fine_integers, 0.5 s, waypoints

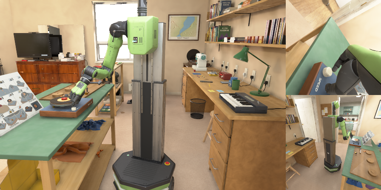R 415 -309 87, 6 -40 -91, 99 14 0, 20, tips 15 22 124, 15 72 125, 6 43 74, -10 40 66. Base. Camera 1380 491 475, -90 -33 -27, -34 94 0
41509,-30926,8699,18373,21114,-3892,2020,1488,2229,12402,1474,7174,12523,646,4324,7367,-984,4036,6609,0,0,0

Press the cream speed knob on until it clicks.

41021,-30926,7792,19106,20973,-3795,2042,1470,2225,12403,1454,7154,12521,637,4345,7286,-981,4015,6565,-17,0,5
